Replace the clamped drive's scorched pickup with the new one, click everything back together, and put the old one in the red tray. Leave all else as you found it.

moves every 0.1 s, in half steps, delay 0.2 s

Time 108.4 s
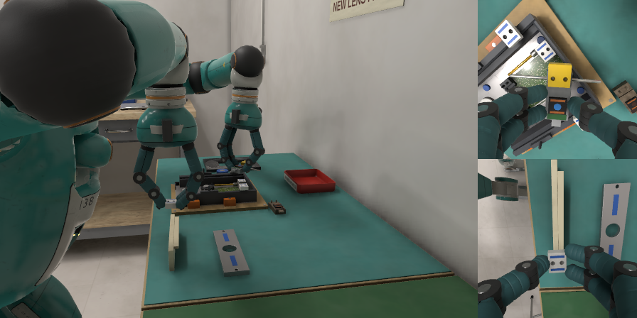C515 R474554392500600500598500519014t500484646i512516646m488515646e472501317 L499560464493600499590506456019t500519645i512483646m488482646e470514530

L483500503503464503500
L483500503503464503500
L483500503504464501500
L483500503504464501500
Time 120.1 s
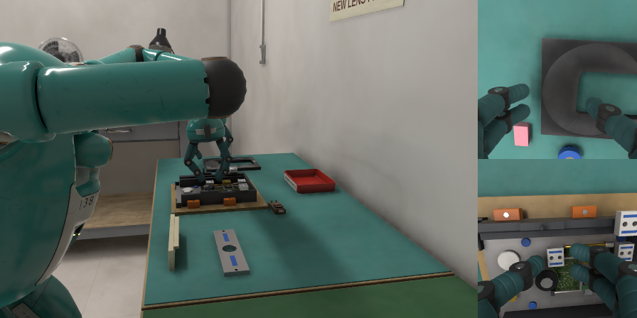C515 R483568473509599505597490520024t500479645i512521647m488520647e491509397 L477570532497600500598503519056t500537645i512464646m488464647e414501567

R503512500500500497500
R500516500
R500520500
R500524500
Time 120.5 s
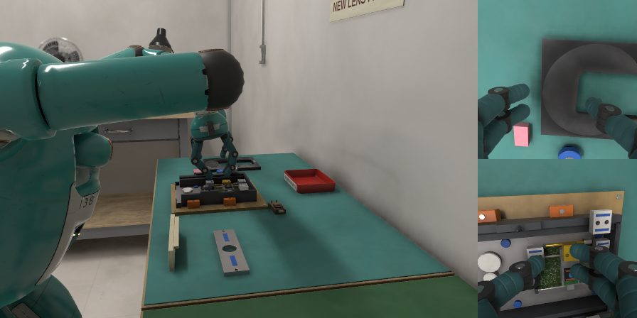C515 R486568474516599503597484519024t500479645i512521647m488520647e491509398 L477570532497600500598503519056t500537645i512464646m488464647e414501568

R500526500
R504526501t500496503
hold
R507524501t500493504
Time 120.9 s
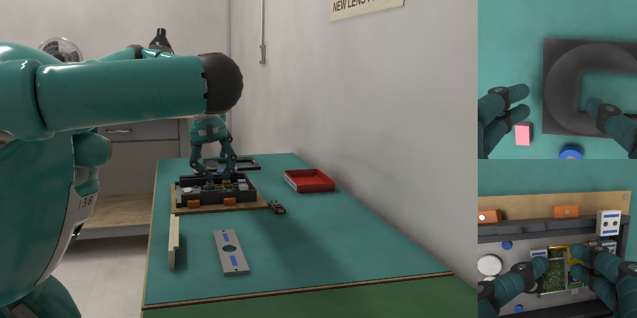C515 R485570474516599503597484519020t500483643i512521647m488520647e491510398 L477570531497600500598503519056t500537645i512464646m488464647e414501567

R507516501
R507502501t500491505
R506488503t500491505e499484501
R501476501t500492504
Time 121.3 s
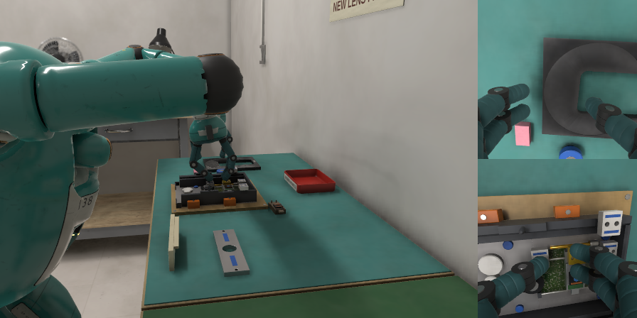C515 R485569474515599503597484519021t500482644i512521647m488520647e491510398 L477570531497600500598503519056t500537645i512464646m488464647e414501568

R489478497499500501500t500497501
R470494494499500510500t500503498
R470506494497500511500
R486506497t500503498
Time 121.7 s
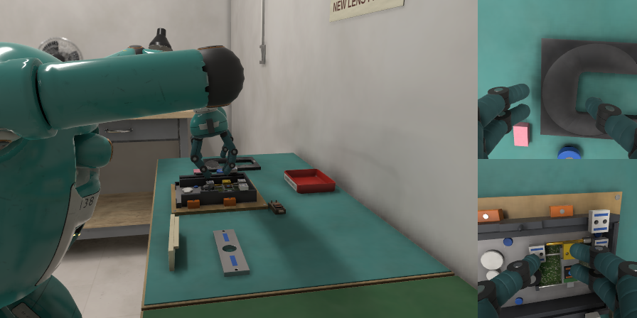C515 R484566474514599502597486519029t500474648i512521647m488520647e491508398 L477570532497600500598503519056t500537645i512464646m488464647e414501568

Rt500502499
R500500500
hold
R500492500501500501500t500492500i500508500m500508500 L501508499
